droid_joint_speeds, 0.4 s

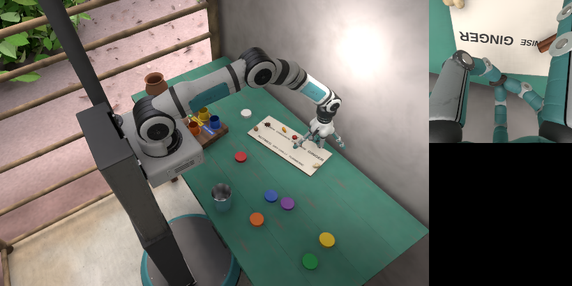R joints 12 70 64 0 46 -66, 712 -132 51, 0 0 -100, 59 81 0, 10, tips 0 -13 132, 104 -33 137, 7 10 132, -8 11 133, -105 -34 136. Torso joints 890. Base. Camera -66 -694 1123, 28 59 -76, 86 -51 -9

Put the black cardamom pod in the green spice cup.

[-0.21, -0.57, 0.74, -0.01, -0.17, 0.08, 1.00, 0.000, 0.005, -0.005, -0.006, 0.001, 0.003, -0.004, -0.004, -0.003, 0.001, -0.002, -0.002, 0.008, 0.003, 0.004, 0.000, 0.000, 0.000, 0.000]
